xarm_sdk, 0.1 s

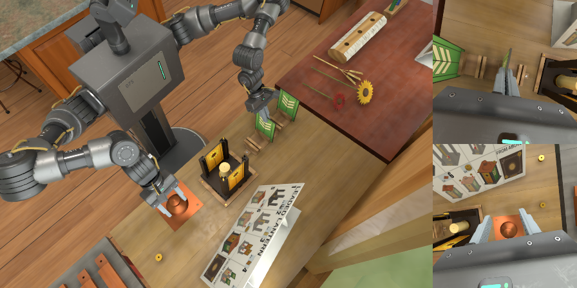R 529 -260 245, 44 0 -90, 0 -100 0, 60. L 528 239 156, 43 -3 -90, -7 -100 0, 4. Base. Camera 854 -311 1142, -36 30 -88, 75 66 -8
right.set_servo_cartesian([528.9, -259.6, 244.6, 180.0, -26.1, 0.1])
right.set_gripper_position(462)
left.set_servo_cartesian([528.1, 239.0, 156.2, 179.8, -25.8, -4.2])
left.set_gripper_position(27)
base.move(0.0, 0.0, 0.0)

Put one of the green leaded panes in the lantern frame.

right.set_servo_cartesian([528.8, -259.5, 244.7, 180.0, -26.2, 0.0])
left.set_servo_cartesian([527.5, 239.6, 167.0, 179.7, -25.9, -4.1])
left.set_gripper_position(0)
base.move(-0.1, 0.0, 0.0)
